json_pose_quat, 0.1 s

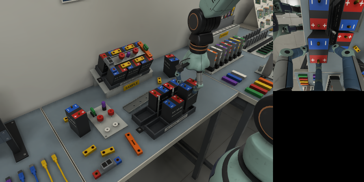R 298 -117 133, 0 -2 -100, 84 -54 1, 43, tips 0 -32 145, 27 17 145, -21 13 143. Base. Camera -11 444 584, 59 -52 -62, -67 -74 -1
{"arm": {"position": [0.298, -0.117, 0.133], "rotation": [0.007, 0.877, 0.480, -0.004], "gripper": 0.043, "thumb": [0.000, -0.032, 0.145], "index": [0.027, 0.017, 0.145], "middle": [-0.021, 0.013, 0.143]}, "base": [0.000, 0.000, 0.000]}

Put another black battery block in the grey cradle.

{"arm": {"position": [0.298, -0.114, 0.126], "rotation": [0.002, 0.882, 0.471, -0.002], "gripper": 0.028, "thumb": [0.000, 0.003, 0.126], "index": [-0.012, -0.011, 0.115], "middle": [0.013, -0.006, 0.118]}}
